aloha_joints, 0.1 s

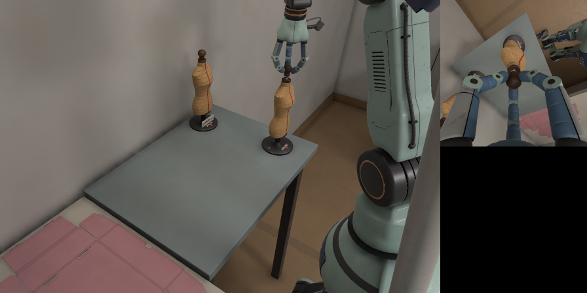R joints 46 10 94 6 70 -160, 323 -324 1118, 0 -1 -100, -37 93 -1, 20, tips 0 -18 146, 16 9 146, -16 9 146. Torso joints 261. Base. Camera 37 634 1576, 37 -70 -61, -88 -48 1
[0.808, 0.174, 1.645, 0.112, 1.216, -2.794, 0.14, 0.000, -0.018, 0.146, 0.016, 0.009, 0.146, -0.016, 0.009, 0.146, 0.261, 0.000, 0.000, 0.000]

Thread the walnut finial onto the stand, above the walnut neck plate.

[0.807, 0.176, 1.656, 0.112, 1.202, -2.795, 0.04, 0.000, -0.005, 0.139, -0.002, -0.001, 0.135, 0.001, 0.000, 0.137, 0.261, 0.000, 0.000, 0.000]
